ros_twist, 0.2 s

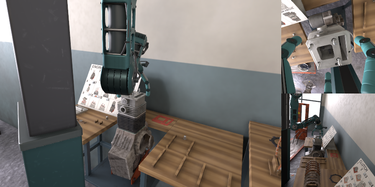R 265 239 226, 0 1 -100, -31 -95 -1, 136, tips 0 -76 152, 66 38 153, -66 38 153. Base. Camera -151 -449 485, 53 79 -32, 84 -55 4

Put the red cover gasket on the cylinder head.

twist: {linear: {x: -0.001, y: -0.001, z: 0.115}, angular: {x: 0.00, y: 0.00, z: 0.00}}
gripper: {position: 0.136}
thumb: {thumb_x: 0.000, thumb_y: 0.000, thumb_z: 0.000}
index: {index_x: 0.000, index_y: 0.000, index_z: 0.000}
middle: {middle_x: 0.000, middle_y: 0.000, middle_z: 0.000}
cmd_vel: {linear: {x: 0.000, y: 0.000}, angular: {z: 0.00}}
